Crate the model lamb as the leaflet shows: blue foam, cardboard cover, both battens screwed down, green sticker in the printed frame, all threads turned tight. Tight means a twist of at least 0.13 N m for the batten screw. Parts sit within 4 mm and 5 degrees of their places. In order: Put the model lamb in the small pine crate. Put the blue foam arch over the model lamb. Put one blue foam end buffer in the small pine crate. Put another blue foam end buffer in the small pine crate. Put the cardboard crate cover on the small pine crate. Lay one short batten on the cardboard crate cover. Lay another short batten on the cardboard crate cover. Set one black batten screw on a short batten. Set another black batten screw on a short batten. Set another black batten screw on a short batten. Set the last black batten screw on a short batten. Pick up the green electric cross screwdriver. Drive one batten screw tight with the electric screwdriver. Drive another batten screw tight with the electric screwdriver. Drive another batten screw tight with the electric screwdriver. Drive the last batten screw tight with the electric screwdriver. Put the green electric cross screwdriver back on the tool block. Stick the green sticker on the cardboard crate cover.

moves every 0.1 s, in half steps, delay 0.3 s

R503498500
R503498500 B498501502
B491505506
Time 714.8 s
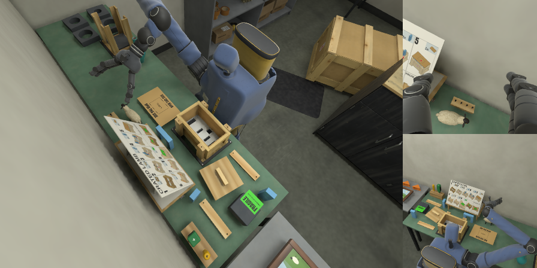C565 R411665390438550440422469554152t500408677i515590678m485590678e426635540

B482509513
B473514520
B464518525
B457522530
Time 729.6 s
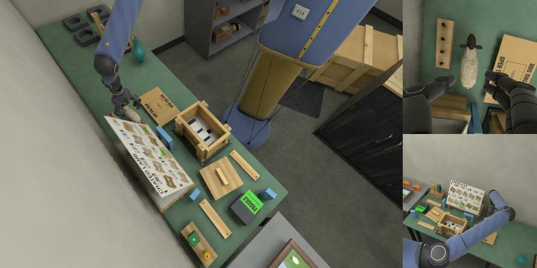C565 R412726396503600503567496574062t500457676i515542678m485542678e453590482

R503500503
R497512506
R492526509500502500500e500534489
R492538509e500546489
R496544507e501542484
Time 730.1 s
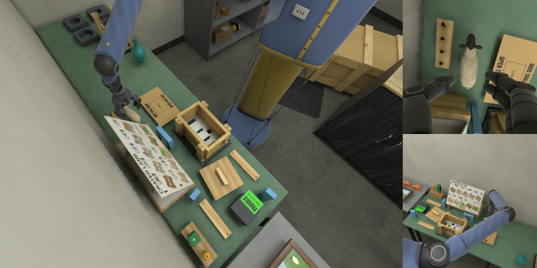C565 R413726396503600503567496574062t500457676i515542678m485542678e453590482

R500538503e504534484
R503528500
R504514501
hold
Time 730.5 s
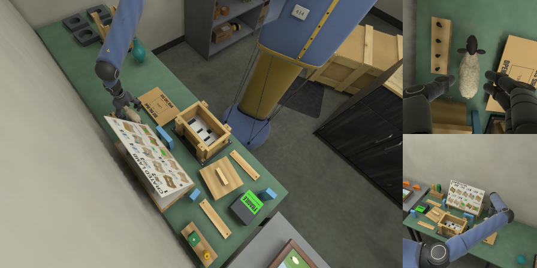C565 R411735397503600504568495573062t500457676i515542678m485542678e453597481

hold
Rt500504501i500495500m500495500
R501496501
Rt500505500i500495500m500495500
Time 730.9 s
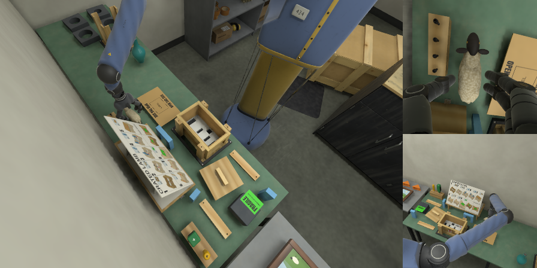C565 R411739397503600503568495573062t500457676i515542678m485542678e453599481

Rt500506500i500494500m500494500
Rt500506500i500494500m500494500
Rt500505500i500494500m500494500
Rt500506500i500494500m500494500
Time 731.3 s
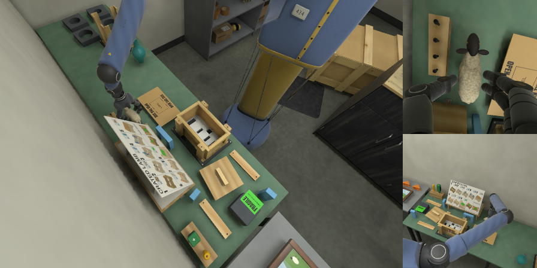C565 R410739397503600503568495573053t500462677i515537678m485537678e453599481

Rt500502499i500499499m500499499
Rt500510497i500493498m500493498
Rt500518494i500486496m500486496
Rt500523492i500482495m500482495
hold
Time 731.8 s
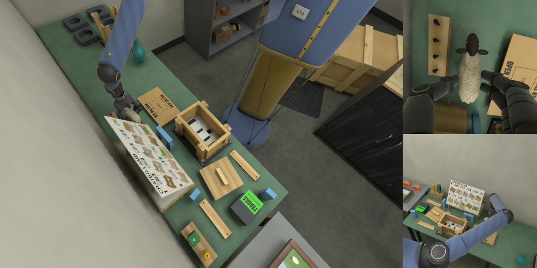C565 R410739397503600503568495573042t500467677i515532678m485532678e453599481

R504492501i500482495m500482495
R504478501t500522493
R503464500
R503458500
R503464500
R504476501
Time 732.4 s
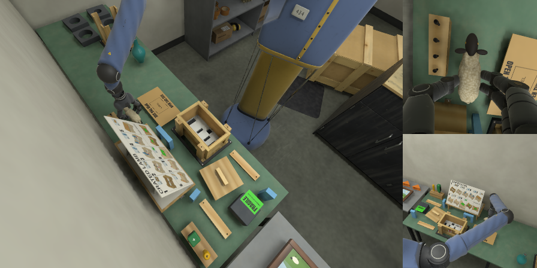C565 R411737398503600503568496573038t500470676i515530678m485530678e453599481

hold
hold
R503490500
R503472500
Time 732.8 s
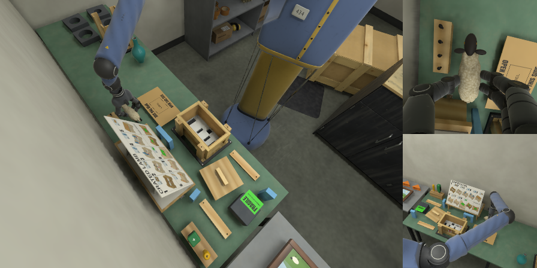C565 R411731398503600503568496573037t500470676i515530678m485530678e453596483

R503450500
R506424500
R508402500e500462508
R514388497500502500500e502454510
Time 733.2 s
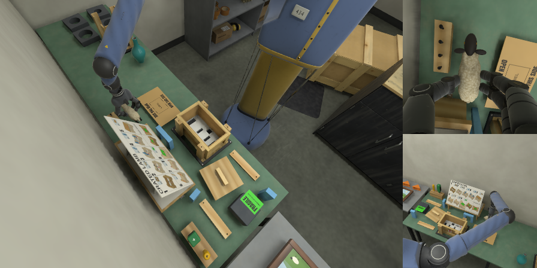C565 R411730397503600503568495573037t500470676i515530678m485530678e453595484

R525384494e502458510
R542386491501502501500e503458514
R559392485500502503500e503462517
R583408481496502507500e503470525
